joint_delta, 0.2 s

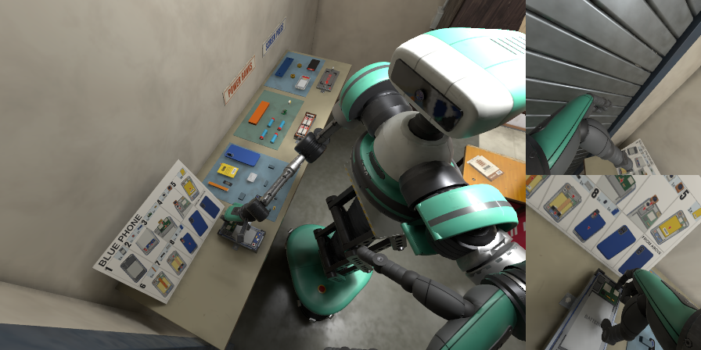R joints 26 9 -47 83 -9 -89 77, 485 -67 40, -5 1 -100, 83 -56 -5, 40, tips 15 9 116, 15 85 116, 6 44 74, -10 40 66, -21 39 60. L joints 82 111 -23 132 96 -68 109, 332 321 686, 73 -55 -40, -62 -79 -3, 96, tips 15 12 123, 21 -106 124, 4 -106 125, -13 -107 122, -28 -104 102. Torso joints 428. Base. Camera 432 342 1000, -8 -55 -83, -98 17 -2

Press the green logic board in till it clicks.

R491498511509515499501501t500500500m500500500r500500499l500500499 L501501499500500500500500
